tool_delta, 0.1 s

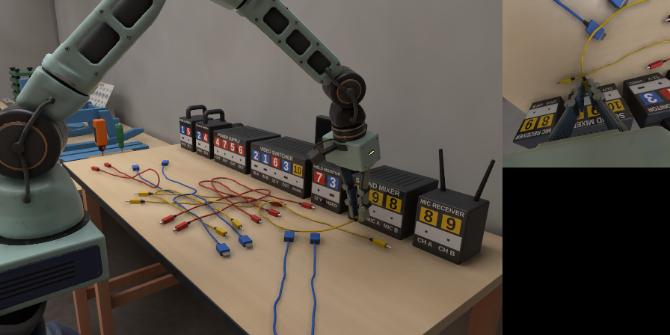R 234 347 805, 23 96 18, -61 -1 79, 11. Base. Camera 415, 0 30 95, 100 0 0

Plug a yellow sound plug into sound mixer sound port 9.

R498499500500500500489 B500500500
